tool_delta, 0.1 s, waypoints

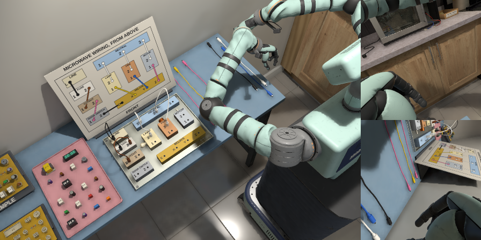R 186 1125 1041, -24 80 55, -91 2 -42, 13, tips 12 21 105, 13 57 106, 5 36 62. L 298 1127 846, 25 90 -35, -81 0 -58, 11, tips 13 -23 104, 13 -56 105, 6 -36 63. Base. Camera 1289, -6 88 47, 100 6 0

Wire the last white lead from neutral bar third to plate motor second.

R501511550495491495501t500500500i500500500m500499500 L475498529500500500499t500499500i500501500m500500500 B500499500
